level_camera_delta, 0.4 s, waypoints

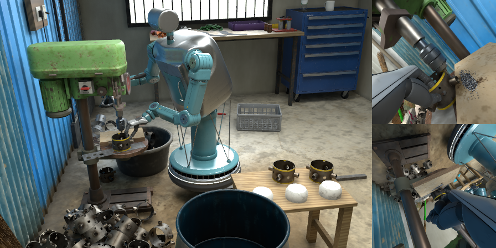R -558 726 2096, -53 4 -85, 73 53 -43, 0, tips 12 50 121, 21 42 122, 2 50 126. L -358 843 1868, -36 90 -23, 72 43 54, 0, tips 15 -40 124, 21 -54 125, 4 -57 124. Base. Camera 897, -1 38 92, 100 4 0

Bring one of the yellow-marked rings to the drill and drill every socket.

R498497503502499501500t508529482i497480487m503484491 L500501500500500500501t503490497i499507497m500505498
